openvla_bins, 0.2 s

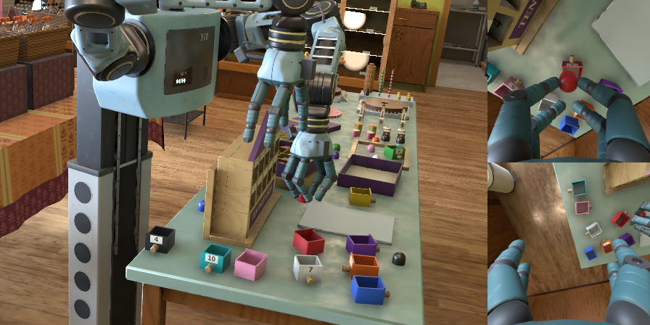R 56 -56 1029, -9 94 32, 49 -24 84, 112, tips 19 -66 131, 19 66 131, -19 66 131, -19 -66 131. L 136 65 1287, -5 97 25, 88 -7 46, 21, tips 19 18 131, 19 -19 131, -19 -12 129, -19 13 129. Base. Camera 582, 9 -94 -32

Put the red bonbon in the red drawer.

128 128 128 128 128 128 255 128 128 128 128 128 128 128 128 128 128 128 128 135 147 124 128 128 128 15 128 128 128 128 128 128 128 128 128 128 128 128 128 128 128
